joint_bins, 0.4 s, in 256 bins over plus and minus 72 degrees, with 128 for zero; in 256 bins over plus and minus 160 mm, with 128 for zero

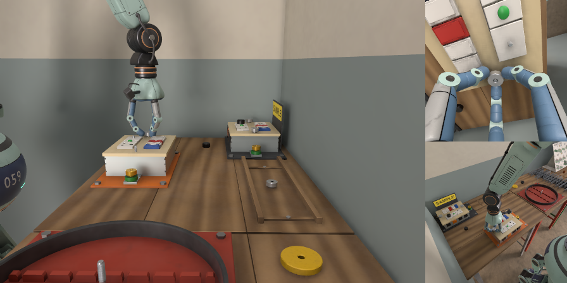R joints -26 24 121 -6 28 -96, 356 186 78, 0 0 -100, -61 79 0, 23, tips 0 -20 146, 16 9 146, -18 11 147. Torso joints 288. Base. Camera 464 -718 271, 8 97 -24, 100 -8 0

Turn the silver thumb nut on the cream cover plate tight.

128 128 128 128 129 204 37 128 151 114 103 114 105 154 113 105 128 128 128 128
